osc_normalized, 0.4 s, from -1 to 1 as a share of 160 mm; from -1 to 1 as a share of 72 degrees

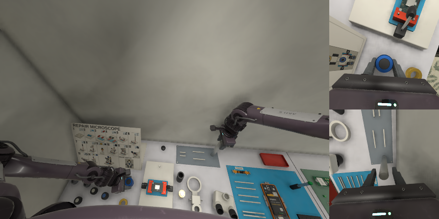R 488 -295 175, 0 0 -100, 100 0 0, 46. L 270 231 23, 9 -33 -94, -97 -25 -1, 45. Base. Head 5 48. Camera 135 7 836, 67 6 -74, 9 -100 0

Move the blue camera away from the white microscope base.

[-0.005, 0.000, -0.048, 0.000, -0.004, 0.000, 0.16, 0.000, 0.000, 0.000, 0.000, 0.000, 0.000, 0.36, 0.000, 0.000, 0.000, 0.000, 0.000]
